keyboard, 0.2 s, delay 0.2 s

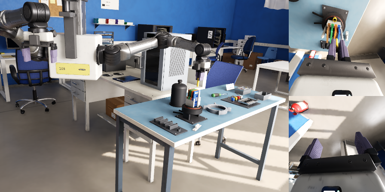R -404 158 932, 0 100 0, 100 0 -2, 94. L 355 311 1412, 1 100 -1, 63 -1 -78, 10. Base. Camera 575, 1 30 95, 100 -5 0

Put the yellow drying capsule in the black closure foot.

L> d3 f24 w5 x10
